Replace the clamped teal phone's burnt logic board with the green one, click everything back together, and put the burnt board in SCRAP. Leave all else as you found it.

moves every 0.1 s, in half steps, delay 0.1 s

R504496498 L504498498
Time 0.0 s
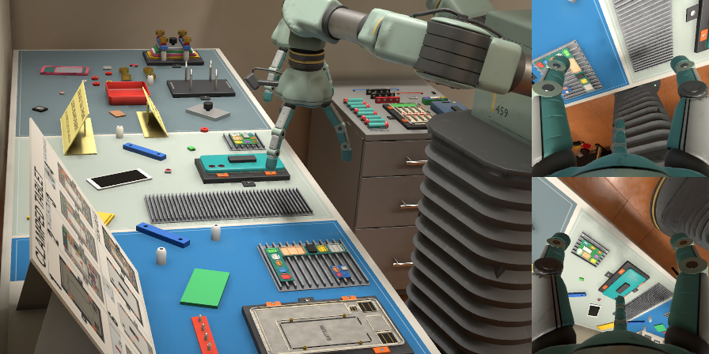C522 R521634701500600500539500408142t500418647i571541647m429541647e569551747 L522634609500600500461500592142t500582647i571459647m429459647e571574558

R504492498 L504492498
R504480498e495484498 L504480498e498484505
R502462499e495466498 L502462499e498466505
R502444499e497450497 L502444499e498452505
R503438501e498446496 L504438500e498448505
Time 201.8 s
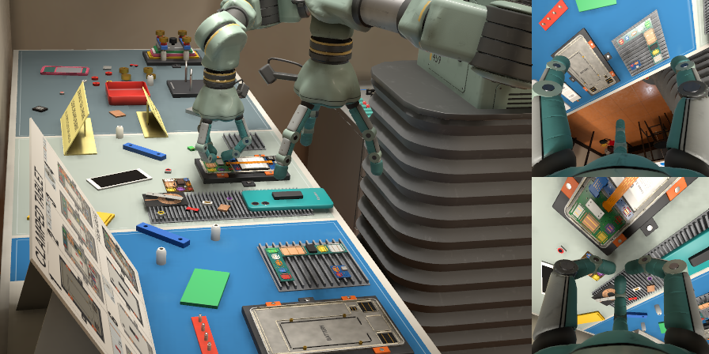C522 R484655643500600500550500413016t500484633i514508633m487508633e503593710 L526614551500600500478500598142t500582647i571459647m429459647e576556502

R475496385499520503500
R479496396501520502500
R482498412500520500500
R487498436498520501500
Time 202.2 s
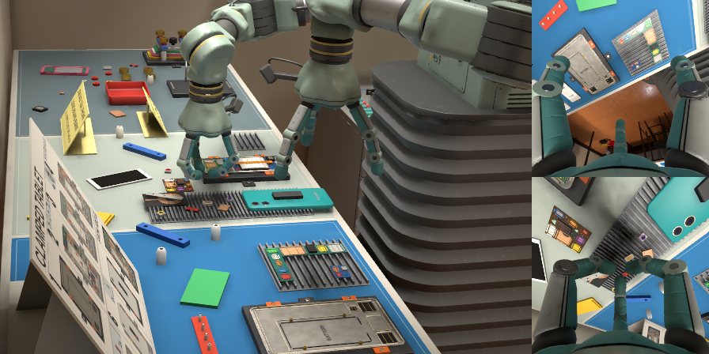C522 R479655621500600500539500408016t500484633i514508633m487508633e500594689 L526614551500600500478500598142t500582647i571459647m429459647e576556502

R492498460498520501500
R497500482498516501500
R500504496498512501500
R500506500
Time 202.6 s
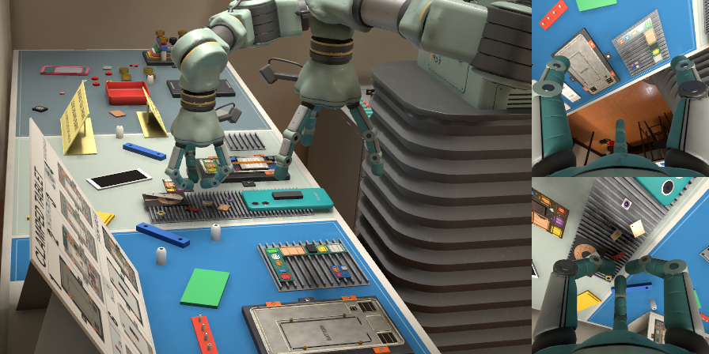C522 R477655612500600500527500404016t500484633i514508633m487508633e501594678 L526614551500600500478500598142t500582647i571459647m429459647e576556502

hold
hold
R503498503
hold
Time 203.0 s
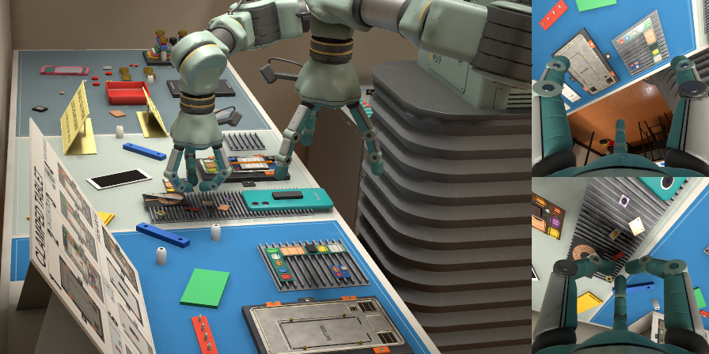C522 R477656611500600500525500403016t500484633i514508633m487508633e501595678 L526614551500600500478500598142t500582647i571459647m429459647e576556502

hold
R503514503
R503530501
R504544500
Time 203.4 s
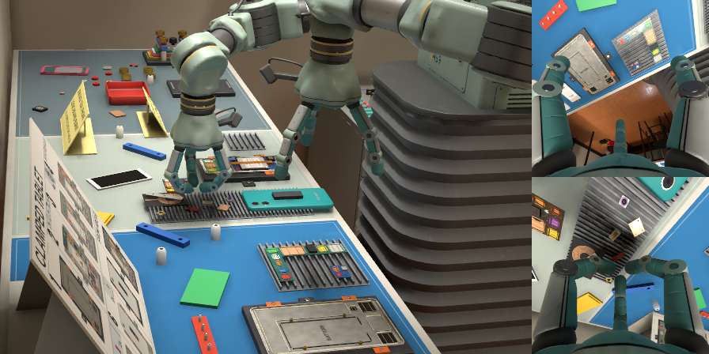C522 R477657611500600500525500403016t500484633i514508633m487508633e501596678 L526614551500600500478500598142t500582647i571459647m429459647e576556502

R503544501
R503536503
R502524504
R501512502
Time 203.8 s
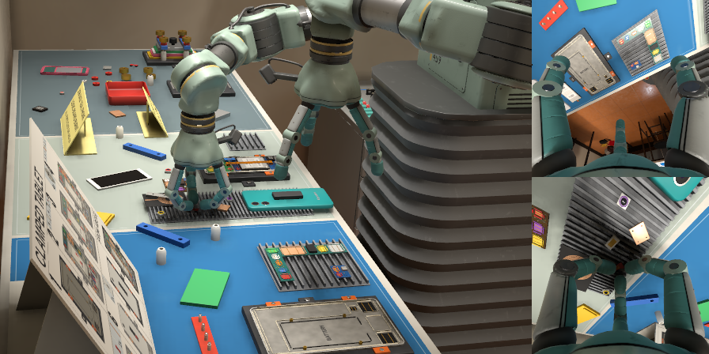C522 R477665611500600500525500403016t500484633i514508633m487508633e502601677 L526614551500600500478500598142t500582647i571459647m429459647e576556502

hold
hold
Rt500504500i496498500m504498500
Rt500505500m505497500
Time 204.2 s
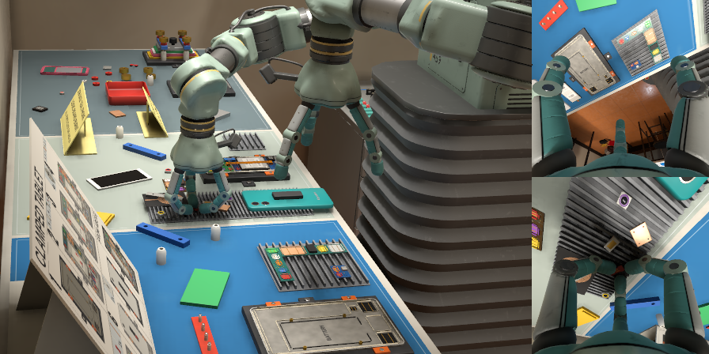C522 R477667611500600500525500403015t500484633i514508633m487508633e503602677 L526614551500600500478500598142t500582647i571459647m429459647e576556502

Ri496498500
Rt500505500i496497500m505497500
Rt500505500i496497500m505497500
Ri498499500m502499500
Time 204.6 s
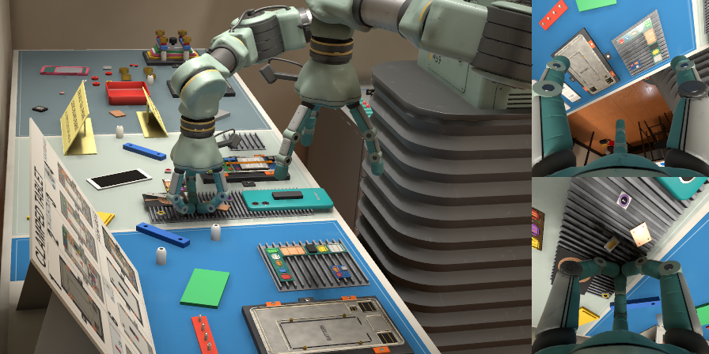C522 R477667611500600500525500403004t500490633i509505633m492505633e503602677 L526614551500600500478500598142t500582647i571459647m429459647e576556502

Rt500501498i497498497m503498497
Rt500503496i494497494m506496494
Rt500504496i493496494m507495494
Rt500504497i494497495m505497495
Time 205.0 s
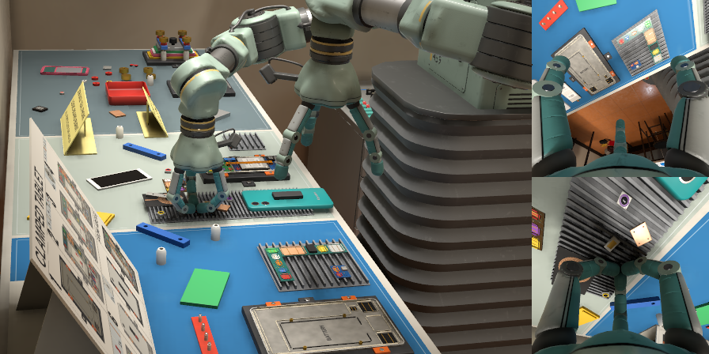C522 R477667611500600500525500403004t500490633i509505633m492505633e503602677 L526614551500600500478500598142t500582647i571459647m429459647e576556502

R503496503m505497496
R503490503
R502480504
R501468502
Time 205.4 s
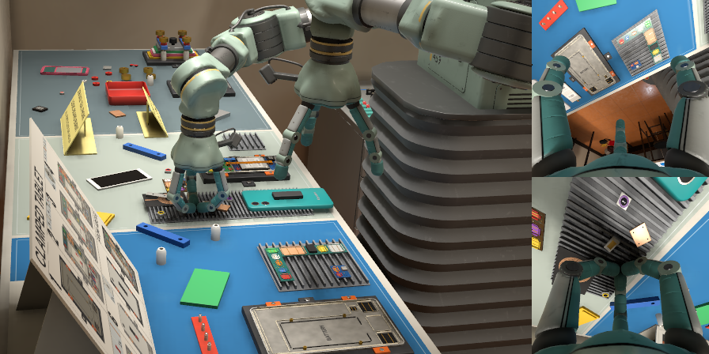C522 R477666611500600500525500403004t500490633i509505633m492505633e503602677 L526614551500600500478500598142t500582647i571459647m429459647e576556502

R501462502
R503470501
hold
R503494503
